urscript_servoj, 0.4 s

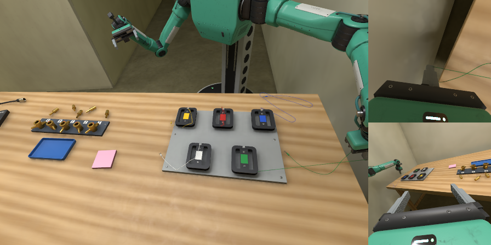R joints 25 29 8 114 -85 78 -26, 574 -231 185, 40 90 -16, 90 -42 -15, 110. L joints 86 79 -89 56 -107 96 -163, 448 850 35, -25 22 -94, 61 -72 -33, 0. Torso joints 494. Camera 1005 723 586, -40 -55 -74, -71 70 -13
servoj([0.4428, 0.4976, 0.1335, 1.9917, -1.4899, 1.3527, -0.4510]) # right
rq_move(0) # right
servoj([1.5079, 1.3832, -1.5513, 0.9805, -1.8668, 1.6687, -2.8434]) # left
rq_move(255) # left
set_torso([0.494])

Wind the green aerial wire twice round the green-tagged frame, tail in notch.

servoj([0.4428, 0.4972, 0.1328, 1.9903, -1.4906, 1.3523, -0.4515]) # right
servoj([1.4808, 1.4845, -1.5424, 1.2983, -1.8160, 1.8752, -2.5848]) # left
